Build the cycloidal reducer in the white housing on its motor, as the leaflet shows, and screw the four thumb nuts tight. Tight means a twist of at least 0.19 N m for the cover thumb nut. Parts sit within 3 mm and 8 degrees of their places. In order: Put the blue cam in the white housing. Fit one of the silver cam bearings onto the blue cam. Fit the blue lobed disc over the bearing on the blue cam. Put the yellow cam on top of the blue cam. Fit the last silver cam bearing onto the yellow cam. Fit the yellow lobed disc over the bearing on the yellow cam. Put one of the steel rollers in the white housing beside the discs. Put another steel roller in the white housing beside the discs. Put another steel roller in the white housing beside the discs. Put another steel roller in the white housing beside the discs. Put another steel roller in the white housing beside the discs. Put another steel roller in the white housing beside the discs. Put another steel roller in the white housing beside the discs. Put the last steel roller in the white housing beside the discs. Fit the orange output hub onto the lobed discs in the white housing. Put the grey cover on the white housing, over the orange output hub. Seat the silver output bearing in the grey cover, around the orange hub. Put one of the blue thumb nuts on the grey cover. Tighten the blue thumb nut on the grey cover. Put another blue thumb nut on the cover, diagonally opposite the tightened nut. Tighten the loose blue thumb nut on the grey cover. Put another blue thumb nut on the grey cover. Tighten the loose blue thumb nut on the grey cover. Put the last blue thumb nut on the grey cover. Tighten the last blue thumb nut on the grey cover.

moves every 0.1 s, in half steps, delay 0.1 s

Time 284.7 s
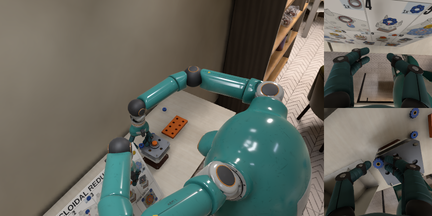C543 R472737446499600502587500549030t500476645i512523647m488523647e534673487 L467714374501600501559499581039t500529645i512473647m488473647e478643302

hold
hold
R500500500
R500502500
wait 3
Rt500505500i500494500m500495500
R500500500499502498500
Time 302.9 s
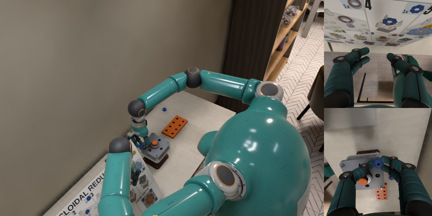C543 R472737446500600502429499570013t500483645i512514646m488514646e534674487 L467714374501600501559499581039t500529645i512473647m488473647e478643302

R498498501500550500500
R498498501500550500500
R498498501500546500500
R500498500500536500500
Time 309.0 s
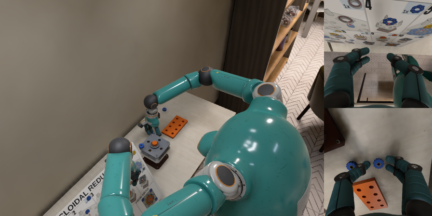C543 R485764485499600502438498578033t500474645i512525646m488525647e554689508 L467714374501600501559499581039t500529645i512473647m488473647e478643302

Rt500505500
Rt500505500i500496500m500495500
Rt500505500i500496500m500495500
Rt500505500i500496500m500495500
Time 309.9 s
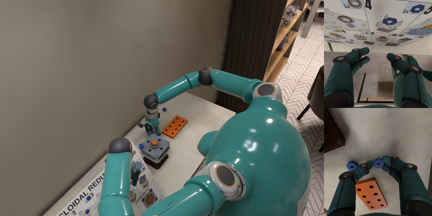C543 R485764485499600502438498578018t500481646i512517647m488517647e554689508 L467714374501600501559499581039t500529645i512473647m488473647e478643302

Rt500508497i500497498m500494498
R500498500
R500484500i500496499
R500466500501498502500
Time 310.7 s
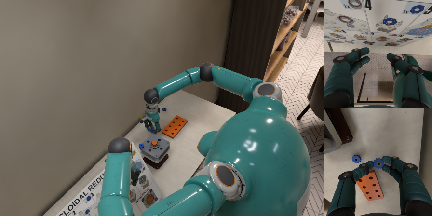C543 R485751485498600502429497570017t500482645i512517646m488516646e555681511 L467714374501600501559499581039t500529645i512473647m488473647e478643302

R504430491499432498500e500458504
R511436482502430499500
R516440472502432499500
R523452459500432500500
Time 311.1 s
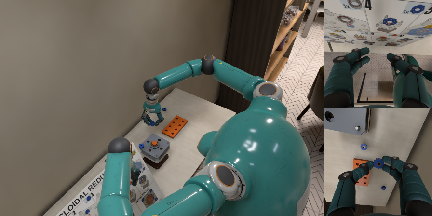C543 R487737483498600502404498526017t500482645i512517646m488516646e555672512 L467714374501600501559499581039t500529645i512473647m488473647e478643302

R529464449500430500500
R533476445501430497500
R534484442501432497500e495486496
R533488440500432500500
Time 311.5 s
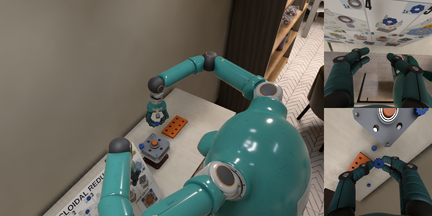C543 R493729471499600502403499474017t500482645i512517646m488516646e555669512 L467714374501600501559499581039t500529645i512473647m488473647e478643302

R534492439500430500500
R534494439499432498500
R533502440499442498500
R531512446499456498500
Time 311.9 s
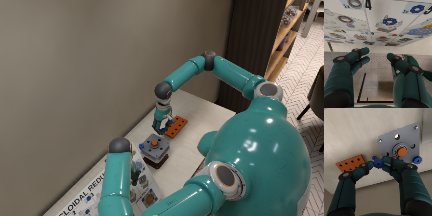C543 R500728458498600501429500430017t500482645i512517646m488516646e553669510 L467714374501600501559499581039t500529645i512473647m488473647e478643302

R521526465500476500500
R509532483
R502522496499500498500
R500508500
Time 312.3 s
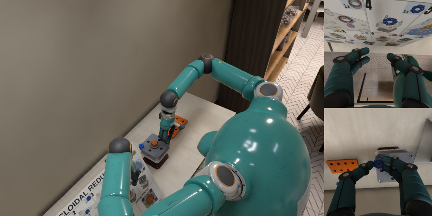C543 R504733451498600501440500420017t500482645i512517646m488516646e551672509 L467714374501600501559499581039t500529645i512473647m488473647e478643302

hold
hold
hold
R500500500
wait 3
R498502501498500504500
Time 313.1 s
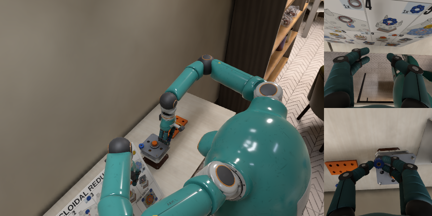C543 R504734451499600501440500420017t500482645i512517646m488516646e551672508 L467714374501600501559499581039t500529645i512473647m488473647e478643302

R498506501
R498506501
R500506500
R500508500
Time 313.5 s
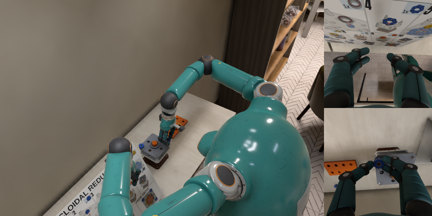C543 R503735451497600500440498420017t500482645i512517646m488516646e552673509 L467714374501600501559499581039t500529645i512473647m488473647e478643302

R500508500
R500508500
R500506500
R500504500
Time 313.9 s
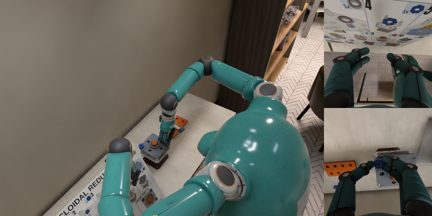C543 R504736451498600500440498420017t500482645i512517646m488516646e552674509 L467714374501600501559499581039t500529645i512473647m488473647e478643302

R500504500
R500502500
hold
hold
R500500500501512497500t500507498i500494498m500494498
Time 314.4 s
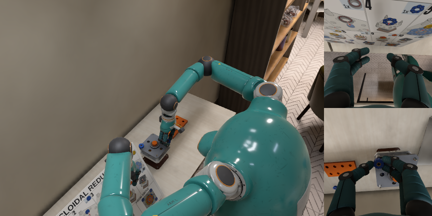C543 R504737451498600500440498420017t500482645i512517646m488516646e552675509 L467714374501600501559499581039t500529645i512473647m488473647e478643302

R500500500502528496500t500509497i500492497m500492497e492490493
R499500498502560496500t500510497
R502500499502590499500m500491497
R502500499500604500500m500492498
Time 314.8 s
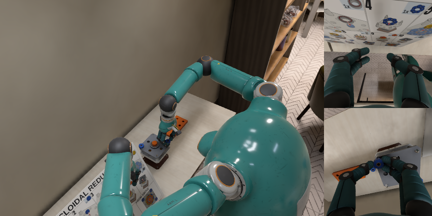C543 R504737451499600502412500452016t500483645i512516646m488515646e551674508 L467714374501600501559499581039t500529645i512473647m488473647e478643302

R502500499500606500500
R502500499500606500500
R502500499500606500500
R502500499500606500500e500500500
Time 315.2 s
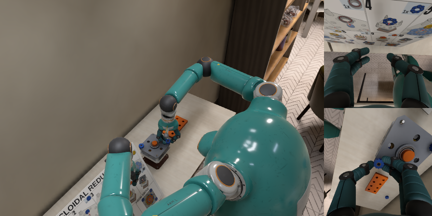C543 R504737451499600501402499520016t500483645i512516646m488516647e551675508 L467714374501600501559499581039t500529645i512473647m488473647e478643302

R499500498500606500500
R499500498500606500500
R500500500500608500500
R500500500500608500500
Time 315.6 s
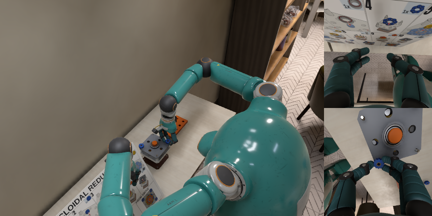C543 R504737450500600501455498589016t500483645i512516646m488515647e550676508 L467714374501600501559499581039t500529645i512473647m488473647e478643302

R499500498500606500500
R499500498500606500500e499500498
R500500500500598500500
R500498500500562500500
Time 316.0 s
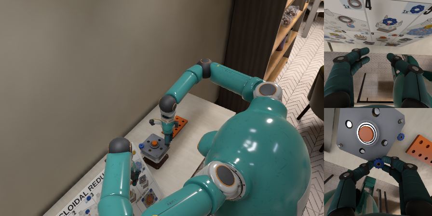C543 R503737450500600501530499595016t500483646i512516646m488515647e550677508 L467714374501600501559499581039t500529645i512473647m488473647e478643302

hold
R502500499500504500500
hold
hold
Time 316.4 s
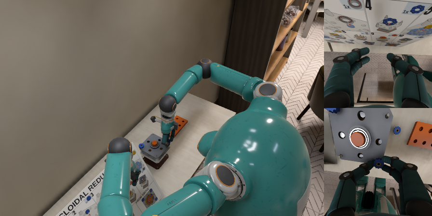C543 R503737450500600501540499592016t500483645i512516646m488515647e550677508 L467714374501600501559499581039t500529645i512473647m488473647e478643302

R502500499500498500500t500508497i500495498m500494498
R500500500500494500500t500503499i500498499m500498499
R500498500500480500500t500499500i500501500m500501500
R501498502500462500500t500498500i500502500m500502500
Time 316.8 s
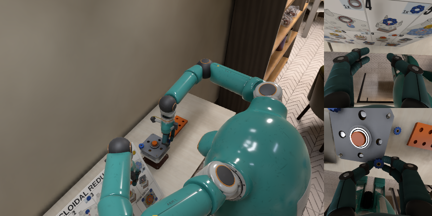C543 R503737450500600501533499594018t500482646i512517646m488516647e550677507 L467714374501600501559499581039t500529645i512473647m488473647e478643302

R501500502500432500500t500497500i500503500m500503500
R500500500500406500500t500496500i500504500m500504500
R500500500500394500500t500495500i500504500m500506500e500490500
R500500500500392500500t500497500
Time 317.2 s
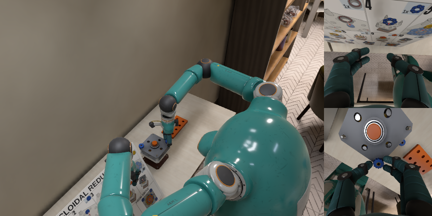C543 R504737450500600501481499598024t500478646i512521646m488519647e550677508 L467714374501600501559499581039t500529645i512473647m488473647e478643302

R501500502500392500500i500502501
R501502502500390500500
R500500500500390500500
R500500500500392500500e500490500
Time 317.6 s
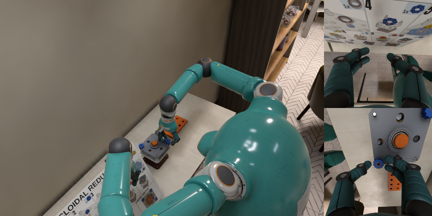C543 R504737451500600502415499552030t500476646i512523647m488523647e551676508 L467714374501600501559499581039t500529645i512473647m488473647e478643302

R500500500500392500500
R499498503500390500500
R498500501500390500500
R498500501500392500500
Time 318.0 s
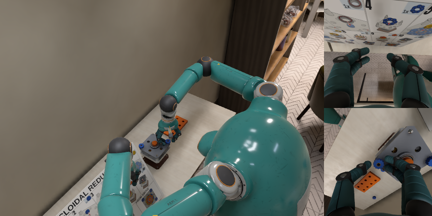C543 R504737451499600502404500473030t500476646i512523647m488523647e551674508 L467714374501600501559499581039t500529645i512473647m488473647e478643302

R500500500500392500500
R500500500500390500500e498490501
R500500500500390500500
R498500501500392500500
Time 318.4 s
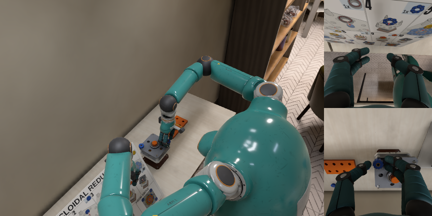C543 R504737451499600501454501411030t500476646i512523647m488523647e551673508 L467714374501600501559499581039t500529645i512473647m488473647e478643302

R498498501500392500500
R500500500502390499500
R500500500502390499500
R500500500500392500500e499492498
